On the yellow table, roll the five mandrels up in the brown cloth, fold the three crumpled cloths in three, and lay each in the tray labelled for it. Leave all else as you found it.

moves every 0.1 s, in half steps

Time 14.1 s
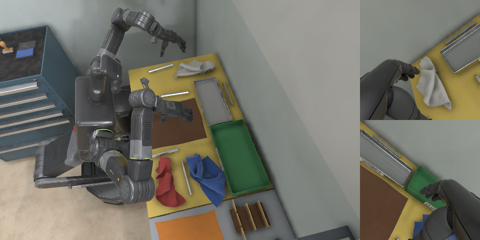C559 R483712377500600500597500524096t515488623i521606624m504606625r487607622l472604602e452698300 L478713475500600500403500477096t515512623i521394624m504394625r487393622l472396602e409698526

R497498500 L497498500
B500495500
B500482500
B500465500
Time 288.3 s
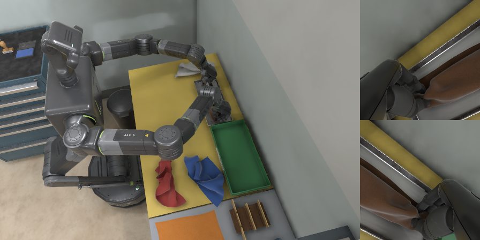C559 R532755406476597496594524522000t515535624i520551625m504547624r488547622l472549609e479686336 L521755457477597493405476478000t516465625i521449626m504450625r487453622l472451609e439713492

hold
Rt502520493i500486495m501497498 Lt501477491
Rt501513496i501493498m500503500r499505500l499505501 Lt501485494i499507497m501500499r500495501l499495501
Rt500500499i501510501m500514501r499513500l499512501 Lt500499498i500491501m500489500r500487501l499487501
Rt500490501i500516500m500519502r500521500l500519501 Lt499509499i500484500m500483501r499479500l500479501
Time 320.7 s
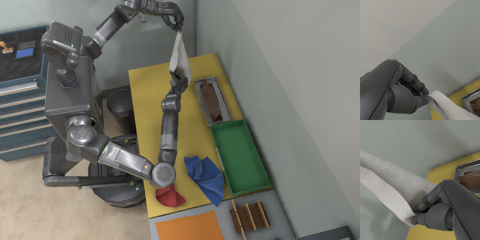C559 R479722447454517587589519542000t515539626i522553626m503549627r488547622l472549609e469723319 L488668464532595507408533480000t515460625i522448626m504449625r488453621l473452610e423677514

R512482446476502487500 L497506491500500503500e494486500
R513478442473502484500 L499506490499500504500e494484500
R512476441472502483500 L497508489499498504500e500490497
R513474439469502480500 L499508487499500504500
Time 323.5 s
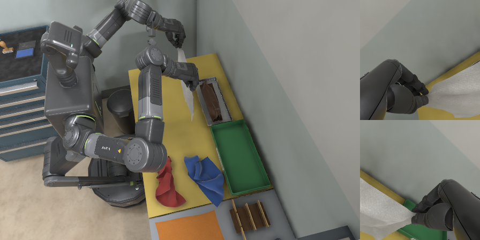C559 R499680396514599503596486523000t515540626i522553626m503549627r488547622l472549609e466658313 L487681452514599504404514477000t515460625i522448626m504449625r488453621l473452610e426670509

R497498500499500499500
hold
hold
hold
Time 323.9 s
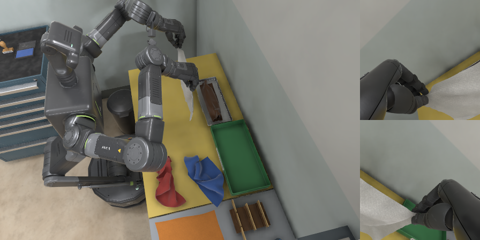C559 R499680397514599503596486523000t515540626i522553626m503549627r488547622l472549609e466658313 L487681452514599504404514477000t515460625i522448626m504449625r488453621l473452610e426670509

hold
hold
hold
hold
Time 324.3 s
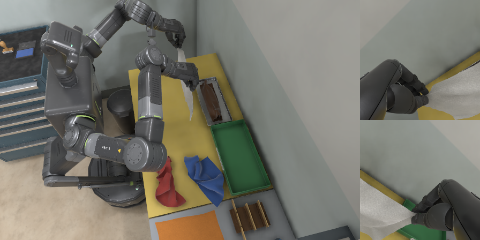C559 R499680397514599503596486523000t515540626i522553626m503549627r488547622l472549609e466658313 L487681452514599504404514477000t515460625i522448626m504449625r488453621l473452610e426670509

hold
hold
hold
hold
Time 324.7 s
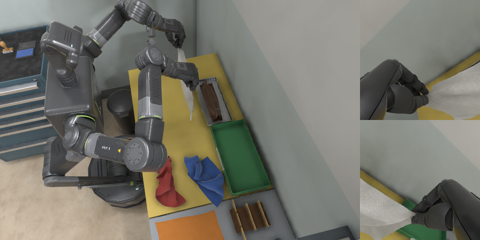C559 R499680397514599503596486523000t515540626i522553626m503549627r488547622l472549609e466658313 L487681452514599504404514477000t515460625i522448626m504449625r488453621l473452610e426670509

hold
hold
hold
hold
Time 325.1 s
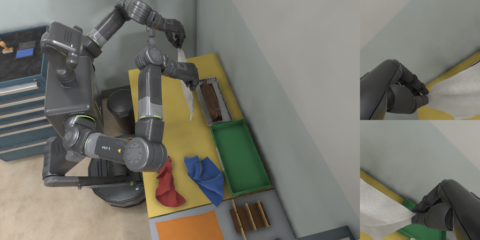C559 R499680397514599503596486523000t515540626i522553626m503549627r488547622l472549609e466658313 L487681452514599504404514477000t515460625i522448626m504449625r488453621l473452610e426670509

hold
hold
hold
hold
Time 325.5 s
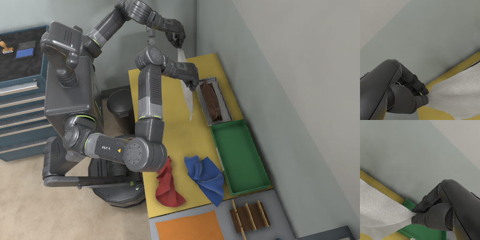C559 R499680397514599503596486523000t515540626i522553626m503549627r488547622l472549609e466658313 L487681452514599504404514477000t515460625i522448626m504449625r488453621l473452610e426670509

hold
hold
hold
hold
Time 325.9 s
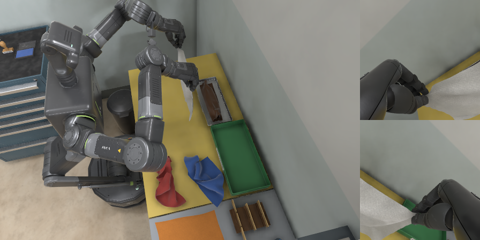C559 R499680397514599503596486523000t515540626i522553626m503549627r488547622l472549609e466658313 L487681452514599504404514477000t515460625i522448626m504449625r488453621l473452610e426670509

hold
hold
hold
hold
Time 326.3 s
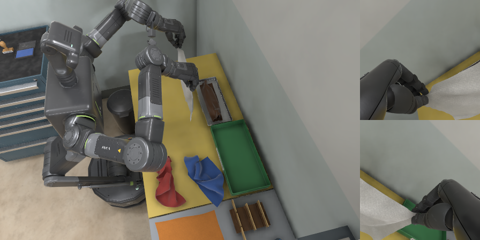C559 R499680397514599503596486523000t515540626i522553626m503549627r488547622l472549609e466658313 L487681452514599504404514477000t515460625i522448626m504449625r488453621l473452610e426670509

hold
hold
hold
hold
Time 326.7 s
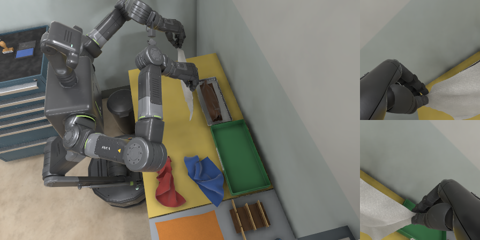C559 R499680397514599503596486523000t515540626i522553626m503549627r488547622l472549609e466658313 L487681452514599504404514477000t515460625i522448626m504449625r488453621l473452610e426670509

hold
hold
hold
hold
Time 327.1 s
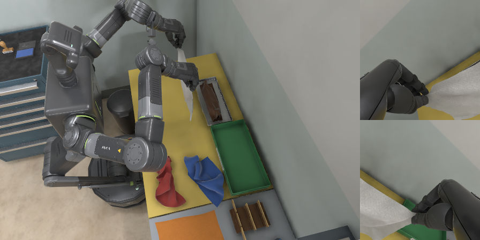C559 R499680397514599503596486523000t515540626i522553626m503549627r488547622l472549609e466658313 L487681452514599504404514477000t515460625i522448626m504449625r488453621l473452610e426670509

hold
hold
hold
hold
